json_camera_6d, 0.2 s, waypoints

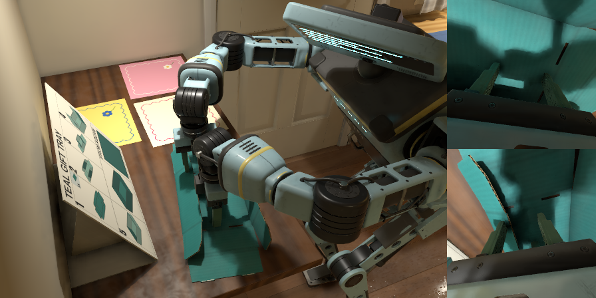R -66 44 1138, 4 76 65, 98 -15 11, 56. L -25 153 1065, -2 76 65, 20 64 -74, 76. Base. Camera 823, 2 -76 -65
{"right": {"position": [-0.066, 0.044, 1.138], "rotation": [-0.178, -0.638, 0.749, 0.983, -0.149, 0.107], "gripper": 0.056}, "left": {"position": [-0.025, 0.153, 1.065], "rotation": [0.980, -0.115, 0.160, 0.197, 0.639, -0.743], "gripper": 0.076}, "base": [0.000, 0.000, 0.000]}

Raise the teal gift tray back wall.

{"right": {"position": [-0.062, 0.052, 1.146], "rotation": [-0.182, -0.642, 0.745, 0.981, -0.173, 0.090], "gripper": 0.055}, "left": {"position": [-0.026, 0.161, 1.070], "rotation": [0.978, -0.124, 0.165, 0.206, 0.633, -0.746], "gripper": 0.076}, "base": [0.000, 0.000, 0.000]}
